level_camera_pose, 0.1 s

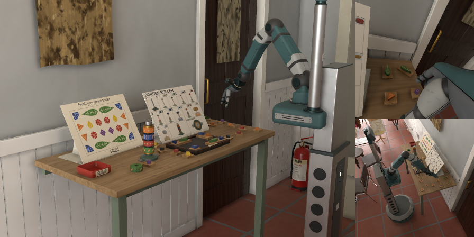R 287 521 2658, -33 94 -5, -17 0 99, 67, tips 15 -9 124, 15 102 125, 6 43 74. Base. Camera 674, 0 23 97, 100 0 0
R572630915467594495483500599067t500500500i500500500m500500500 B500500500

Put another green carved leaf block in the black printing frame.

R572630914466594495483500599067t500500501i500500501 B500500474
